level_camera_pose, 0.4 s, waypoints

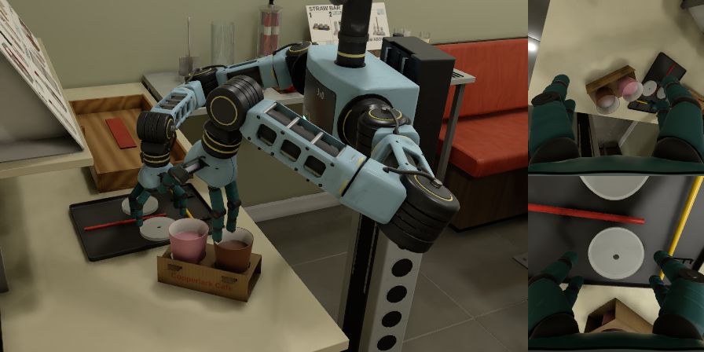R -215 713 1145, 0 100 0, 85 0 53, 93, tips 19 -54 131, 19 55 131, -19 55 131, -19 -55 131. L -89 497 825, -28 94 20, -76 -35 55, 112, tips 19 65 131, 19 -66 132, -19 -66 131, -19 66 131. Base. Camera 769, 2 47 88, 100 -5 0
R446678536500600500585500553093t500500500i500500500m500500500r500500500 L478624456472594520424465555112t500500500i500500500m500500500r500500500 B500500500

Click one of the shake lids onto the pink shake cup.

R446687537500600500585500553093 Lm500500501r500500501
